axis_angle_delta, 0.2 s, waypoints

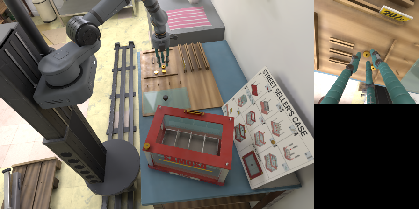R 479 360 47, -1 0 -100, 86 -51 0, 37. Base. Camera 439 -643 875, -3 63 -77, 99 -9 -10

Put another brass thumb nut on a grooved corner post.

position: 0.0 0.0 -1.4; rotation: 0.57 -0.82 0.06 0.2
